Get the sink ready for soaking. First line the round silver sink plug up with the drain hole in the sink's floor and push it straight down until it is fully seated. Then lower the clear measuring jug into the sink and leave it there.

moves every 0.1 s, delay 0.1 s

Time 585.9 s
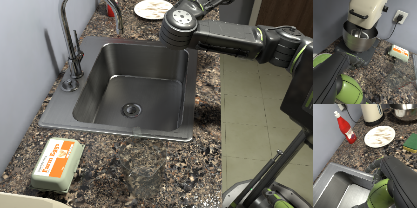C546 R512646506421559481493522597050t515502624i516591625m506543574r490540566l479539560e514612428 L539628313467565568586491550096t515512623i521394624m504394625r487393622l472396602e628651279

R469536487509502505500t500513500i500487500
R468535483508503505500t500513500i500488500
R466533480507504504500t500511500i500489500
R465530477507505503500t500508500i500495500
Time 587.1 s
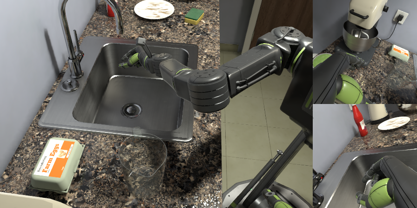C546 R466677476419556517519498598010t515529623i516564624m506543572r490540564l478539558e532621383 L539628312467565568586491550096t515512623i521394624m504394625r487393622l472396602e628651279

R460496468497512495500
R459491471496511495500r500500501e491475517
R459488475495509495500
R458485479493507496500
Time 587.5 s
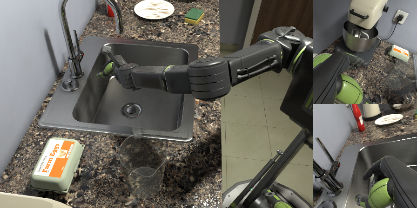C546 R446675461428564527536501593019t515523624i515571625m506543575r490540566l479539559e529611388 L539628312467565568586491550096t515512623i521394624m504394625r487393622l472396602e628651279

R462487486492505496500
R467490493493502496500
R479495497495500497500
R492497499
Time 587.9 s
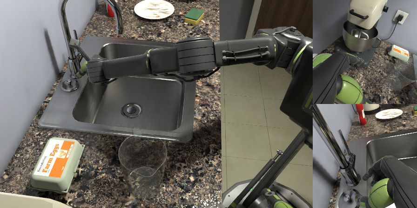C546 R433671456433570525541507591019t515523624i515571625m506543575r490540566l479539560e523609399 L539628313467565568586491550096t515512623i521394624m504394625r487393622l472396602e628651279

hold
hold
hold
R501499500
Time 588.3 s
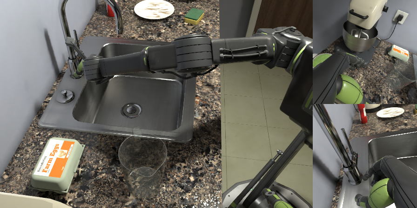C546 R432671456433571524541508591019t515523624i515571625m506543575r490540566l479539560e522609401 L539628312467565568586491550096t515512623i521394624m504394625r487393622l472396602e628651279

R499499498
R493500491500497498500
R487500483501494496500
R482499478500491494500
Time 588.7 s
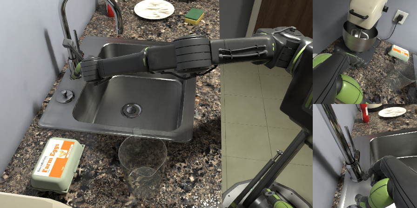C546 R429672452434572521537507593019t515523624i515571625m506543575r490540566l479539560e521610402 L539628313467565568586491550096t515512623i521394624m504394625r487393622l472396602e628651279

R480498477499490495500
R482500480498491496500
R487503484498493497500e495516507
R494502491
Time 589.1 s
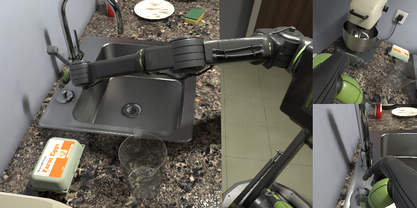C546 R421673443437577511526507596019t515523624i515571625m506543575r490540566l479539560e519615407 L539628313467565568586491550096t515512623i521394624m504394625r487393622l472396602e628651279

hold
hold
hold
hold
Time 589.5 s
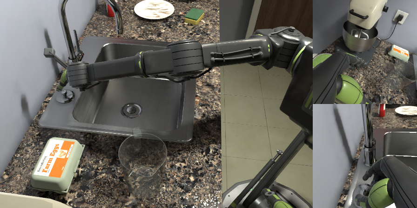C546 R420673443437577510525507597019t515523624i515571625m506543575r490540566l479539560e518616407 L539628313467565568586491550096t515512623i521394624m504394625r487393622l472396602e628651279

hold
R503497500
hold
hold
hold
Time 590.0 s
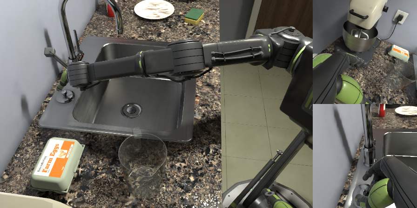C546 R420673442437577510525507597019t515523624i515571625m506543575r490540566l479539560e519615406 L539628312467565568586491550096t515512623i521394624m504394625r487393622l472396602e628651279

R501511501500499500500i500501500
R501522502t500505500i500496500m500500499r500500499e497521500
R501524501t501500500i500501500r499500500
R501519499t500504500i500496500r500500499l500500499
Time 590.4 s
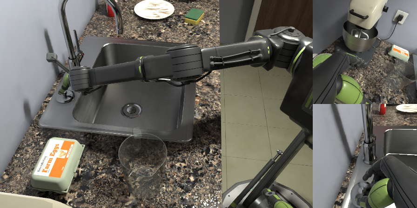C546 R420680443437577510524507597016t515525624i515570625m506543574r490540566l479539560e518621406 L539628313467565568586491550096t515512623i521394624m504394625r487393622l472396602e628651279

R502510500t500504500i500496500m500500501r500500501l501500500
R502503501t500504500i500496500l501500500
R502499500t500504500i500496500l500500501
R502500500t500503500i500496500
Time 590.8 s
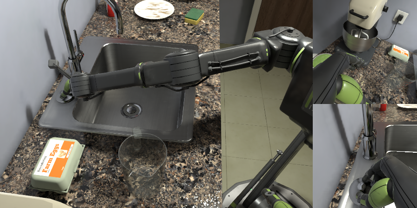C546 R420683443437577510524507597011t515529624i516566625m506543575r490540567l479539560e518623406 L539628313467565568586491550096t515512623i521394624m504394625r487393622l472396602e628651279

Rt500504500i500496500
R501500500t500504500i500496500r500500499
Rt500499500i500496500
R502499500t500502499i500497499m500500499l500500499
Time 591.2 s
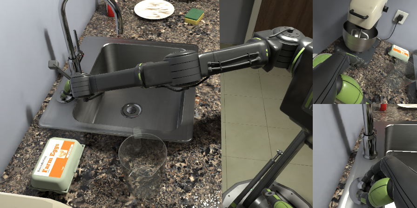C546 R420684443437577510524507597008t515530625i516563626m506543575r490540566l479539560e518624407 L539628312467565568586491550096t515512623i521394624m504394625r487393622l472396602e628651279

Rt501507498i501494498m500500498r500500498l500500498
Rt501512497i501491497m500500497r500500497l501500497
Rt501508498i501494498m500500497r500500497
Rt500504499i500497499m500500497r500500497l501501497
R502496500m500500497r500500497
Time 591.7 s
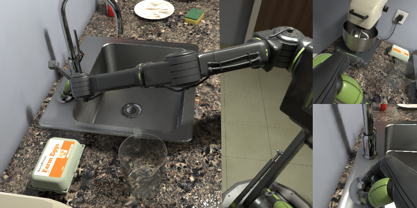C546 R420684443437577510524507597006t515532624i516562625m506543571r490540563l479539557e518624406 L539628312467565568586491550096t515512623i521394624m504394625r487393622l472396602e628651279

R502487501m500500497l500500498
R504479502m500500497r500501498l500501498
R515481511
R527488522
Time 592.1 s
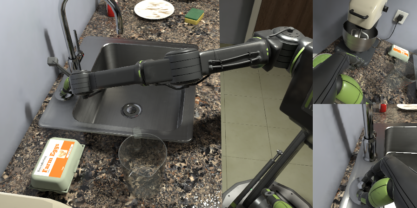C546 R421679443437577510524507597006t515531624i515562625m506544568r490541560l479540554e519618404 L539628313467565568586491550096t515512623i521394624m504394625r487393622l472396602e628651279

R536495529
R539501532t501505499i501495499m500501499
R541506531500499500500t501506498i501494498r499501499
R542510528t501508498i501493498m500501498r499501498l500500499
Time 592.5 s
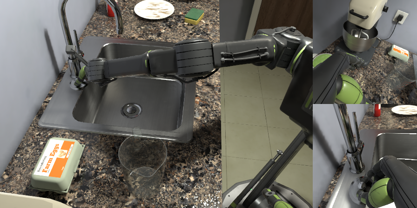C546 R436678456437577509523507597007t515531624i516562625m506544567r490541559l479541554e524607398 L539628312467565568586491550096t515512623i521394624m504394625r487393622l472396602e628651279

R543514523500498500500t501509498i501492498m500500497l500500498
R544518519500498499500t500510497i501491497m500500497r500501498
R543522514501498499500t501510497i502490497r500501498l500501498
R542526511501498500500i502489497
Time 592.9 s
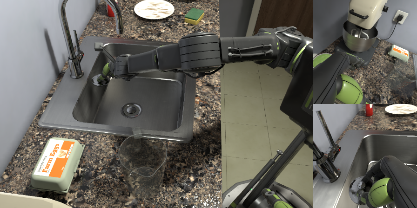C546 R454686465437577507520507598006t515532624i515562625m507545563r490542557l478541552e526605395 L539628313467565568586491550096t515512623i521394624m504394625r487393622l472396602e628651279

R540530507500498500500
R538531505500497500500
R535533503t501508498i501491498
R531533502500498500500t500505499i500495499
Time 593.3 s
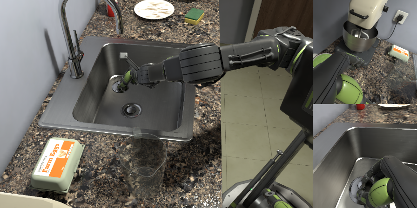C546 R470699468437577505516506598006t515532624i516562625m507544563r490543556l478542551e526614391 L539628312467565568586491550096t515512623i521394624m504394625r487393622l472396602e628651279

R523531500t500504499i500496499m500500501r500500501l501499501
R516526500499499500500m500500502r500499502l501499502
R509515500m500500503
Rt501504499r500500502l500499502
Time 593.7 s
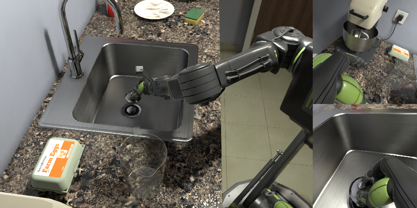C546 R479711469437577504514507599007t515532624i515563625m507544564r490542558l478541552e526624390 L539628312467565568586491550096t515512623i521394624m504394625r487393622l472396602e628651279

R502499500
hold
R500500499
R495508498
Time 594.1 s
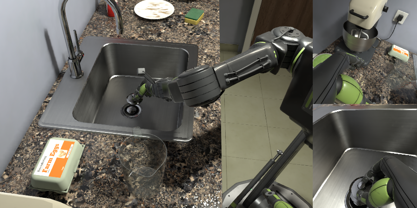C546 R480712469437577504514507599007t515532624i515563625m507544566r490542559l478540554e526624390 L539628313467565568586491550096t515512623i521394624m504394625r487393622l472396602e628651279

R490518497501499500500
R491525497
R495526497
R498521498
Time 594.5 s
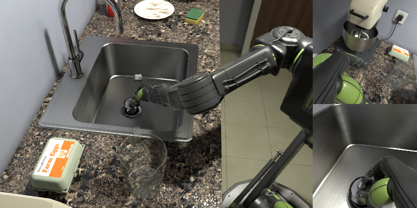C546 R476721467437577504514506599007t515531624i515563625m507544566r490542559l478540554e527635389 L539628312467565568586491550096t515512623i521394624m504394625r487393622l472396602e628651279

R500516500
R501510500
R501506500
R501504500
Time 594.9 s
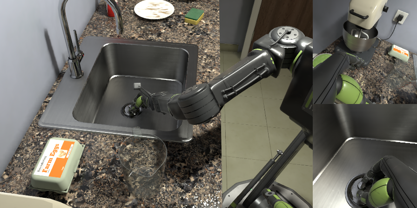C546 R476727467437577504514506599007t515531624i515562625m507544566r490542559l478540554e528640389 L539628312467565568586491550096t515512623i521394624m504394625r487393622l472396602e628651279

R501506499t500506499i500495499
R500507499t500508498i500494498r500500499l501501499
R500508499t500509498i500493498m500500499r500500498
Rt501510497m500500498l500501498
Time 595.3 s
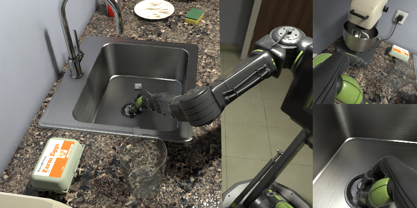C546 R476727468436576505514506599007t515531624i516561625m507544566r490542559l479541553e529642389 L539628312467565568586491550096t515512623i521394624m504394625r487393622l472396602e628651279

Rt501512497i501492498r500501498
R500508499i501491498m500501498
hold
Rt500509498i500493498m500500499
R500507499t500503499i500498499m500499500
R500505499t500499500i500501500m500499501
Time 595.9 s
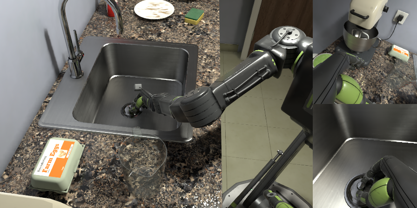C546 R476727468436576505514505599007t516531624i517561625m507545563r490543557l478542552e529642389 L539628312467565568586491550096t515512623i521394624m504394625r487393622l472396602e628651279

R500504499t500497500i500504500
R500502499t500495500i500506500
R500501499t499492500i499509501m500499505r500498503l501498502
R500497500t499492500i498510501m500499507r500499503l501498503
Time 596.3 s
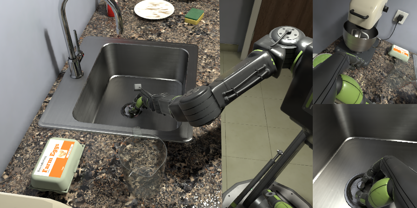C546 R476727467436577504514506599012t516526624i517564624m507544565r490542557l478541552e528641389 L539628312467565568586491550096t515512623i521394624m504394625r487393622l472396602e628651279

R500488500498499499500t498494500i497511502m500499507r500498507l500499506
R500478501497499499500t499499500i497509501m500500505l500499505
R500475501498494499500t500501500i499500500r500499505
R501477500499488499500t500502500i501496500
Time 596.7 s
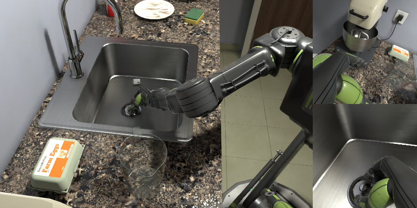C546 R475722467437578501512508599022t515521624i514575626m507543572r490540564l478539558e526634390 L539628313467565568586491550096t515512623i521394624m504394625r487393622l472396602e628651279

R500482499499484500500m499501501r500500502l501500501
R499487499499483500500e491486515 Le500500500
R499491499499483500500m500500501l500500501e491490517
R499492499499483500500m500500501
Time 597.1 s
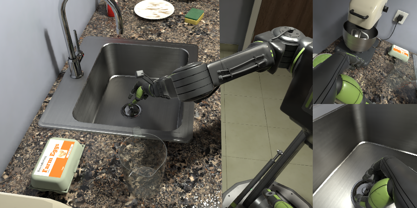C546 R475715466439578486489510599019t515523624i515571626m506544573r490540566l479539559e523626395 L539628312467565568586491550096t515512623i521394624m504394625r487393622l472396602e628651279

R499493499499483500500
R499494500498484500500
R499494500499486500500
R500496500499489500500
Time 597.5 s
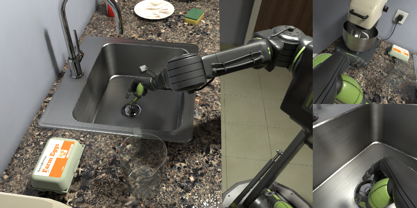C546 R474713465445577470466512593019t515523624i515571626m506543574r490540566l478539559e520624402 L539628312467565568586491550096t515512623i521394624m504394625r487393622l472396602e628650279

R501498499
hold
hold
R501498500
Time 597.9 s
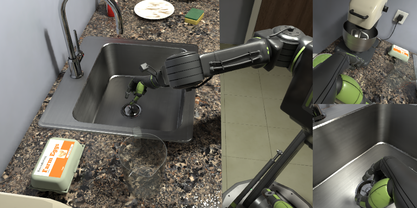C546 R473712464447577465459513590019t515523624i515571626m506543574r490540566l478539559e519624404 L539628312467565568586491550096t515512623i521394624m504394625r487393622l472396602e628650279

hold
hold
R500499501
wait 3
Rt500499500i500501500m500500501
Rt500492502i500510502m500501511r500500503l501500501
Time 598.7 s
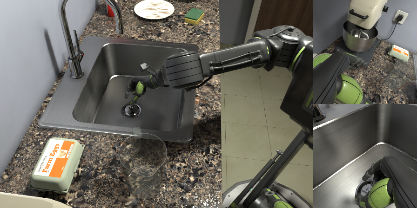C546 R473712464447577465459513590019t515523624i515571626m506543574r490540566l478539559e518624405 L539628313467565568586491550096t515512623i521394624m504394625r487393622l472396602e628650279

Rt500479501i501519501m499509531r499501524l501498514
Rt500471499i503528498m497538546r496526550l499510538
Rt500475498i505523497m497559537r496552550l493542546
Rt500484497i503514497m499551517r498563528l492562528
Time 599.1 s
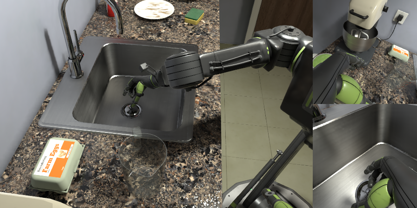C546 R473712464447577465459513590078t515495625i518599625m504578623r487563616l477550599e518624405 L539628313467565568586491550096t515512623i521394624m504394625r487393622l472396602e628650279

Ri503506499l495550505
Rm501510499r501516498l499526493
Ri501501500r501506498l500509495
Rl500506497
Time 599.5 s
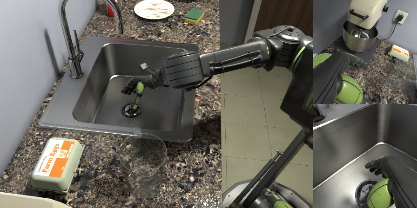C546 R473712464447577465459513590096t515488623i521606624m504606625r487604622l473598605e518624405 L539628313467565568586491550096t515512623i521394624m504394625r487393622l472396602e628650279

Rl499506497
Rr500501500
hold
hold
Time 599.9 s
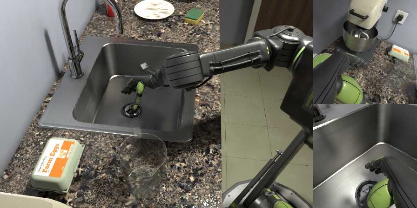C546 R473712464447577465459513590096t515488623i521605624m504607625r488607621l472605602e518624405 L539628313467565568586491550096t515512623i521394624m504394625r487393622l472396602e628650279

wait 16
R504497494500494501500t500518502i500488501m500487501r500487500l501491505
R507494487500488501500
R509492481500485502500t500515501i500488500m500488500r500488500l501491504e501500497 Le500500499
R508489478500483502500t500511500i500490500m500489500r500488500l500491503
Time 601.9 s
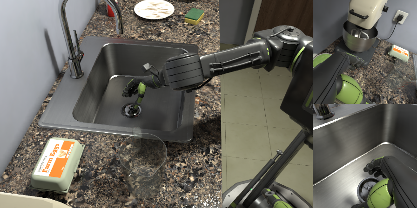C546 R475710459451577458447512584073t515505625i521592626m504594626r488594621l473595607e519624404 L539628313467565568586491550096t515512623i521394624m504394625r487393622l472396602e628650279

R507487477499481502500t500511500i500489500m500488500r500487500l500492502
R506485478499481502500t500512500i500489500m500488500r500488500l500483502
R504485478499481502500t500510500i500489500m500488500r500488500l500486501
R502483477499481502500t500500499i500499500m500499500r500495500l500494500
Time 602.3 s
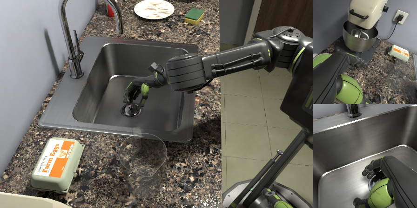C546 R478705449462575445425511566045t515518625i521579626m504579626r488578622l472578610e520624402 L539628312467565568586491550096t515512623i521394624m504394625r487393622l472396602e628650278

R501481476499481502500t501510498i500494499m500497499r500495500l500497500e501491499
R500480476498482502500t500502500i500495500m500495500r500497500l500498500
R499478476498482502500t500502501i500495500m500495500
R498478477499481502500i500498500m500496500
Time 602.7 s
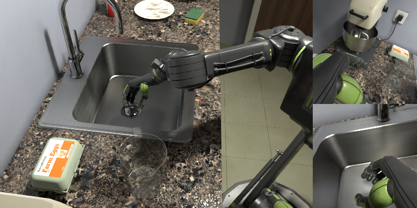C546 R478697438477573435410509543036t515522624i521573625m504574625r488573622l472575609e520620401 L539628313467565568586491550096t515512623i521394624m504394625r487393622l472396602e628650278

R496476476498481502500t501510498i500495499m500498499
R495475475498481502500t500501500i500499500m500498500
R495474474498481502500t500498500
R495473474498482501500
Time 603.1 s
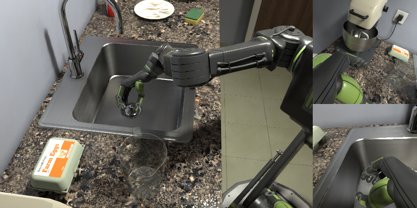C546 R477686427494571429401507516032t515524624i521571625m504572625r488573621l472575609e522616398 L539628313467565568586491550096t515512623i521394624m504394625r487393622l472396602e628650278

R493471473498482501500i500501500e505484496
R493471472498481501500e504478502
R493471471498481501500e504475504
R492470471498482502500e504479503
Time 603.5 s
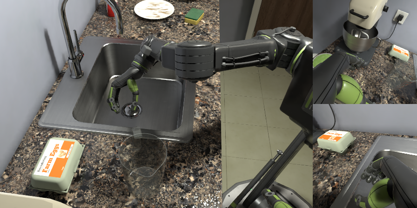C546 R474674415513569428401506487035t515522624i521572625m504572625r488573621l472575609e524607398 L539628312467565568586491550096t515512623i521394624m504394625r487393622l472396602e628650278

R492470469498482501500e505477505
R492469467498482501500e505480504
R493468466498482501500e505487500
R494470464498482501500e504487502
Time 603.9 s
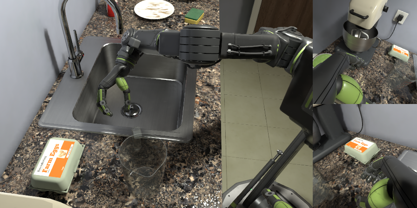C546 R471662401531567432408504461035t515522624i521572625m504572625r488573621l472575609e526599399 L539628313467565568586491550096t515512623i521394624m504394625r487393622l472396602e628650278

R495471462499481501500e504486504
R496471460499481501500e503491502
R499474457499482501500
R501476454499482501500
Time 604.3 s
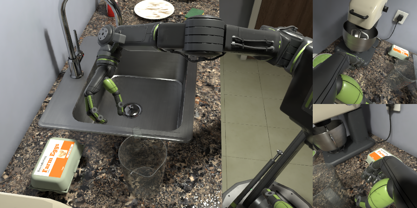C546 R470650384548566443423502437035t515522624i521572625m504572625r488573621l472575609e528595400 L539628313467565568586491550096t515512623i521394624m504394625r487393622l472396602e628650278

R505479451500482502500
R510483450501482502500
R515490450501483502500
R518497452500485503500e505508486
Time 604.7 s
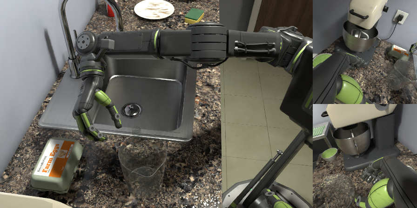C546 R473643363560568458443501418035t515522624i521572625m504572625r488573621l472575609e529598395 L539628312467565568586491550096t515512623i521394624m504394625r487393622l472396602e628650278

R518504460500489503500e507506486
R517509472501493502500e506504488
R511507486500496501500e503502494
R504502496
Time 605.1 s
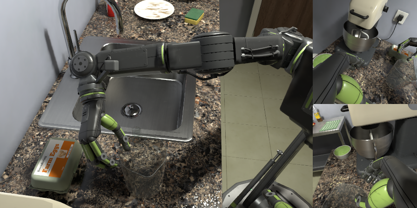C546 R480646351563570467453500412035t515522624i521572625m504572625r488573621l472575609e532599390 L539628312467565568586491550096t515512623i521394624m504394625r487393622l472396602e628650278

R501499501500500500500
hold
hold
R504507495500501500500e500501499
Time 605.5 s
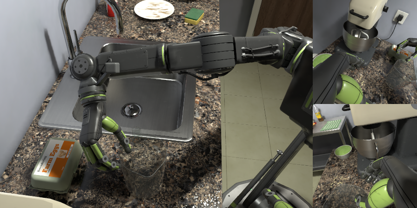C546 R480646351563570467453500412035t515522624i521572625m504572625r488573621l472575609e532599390 L539628312467565568586491550096t515512623i521394624m504394625r487393622l472396602e628650278

R506515491e501501498
R508522491e501500500
R510526494e500500501
R510524496e499501501
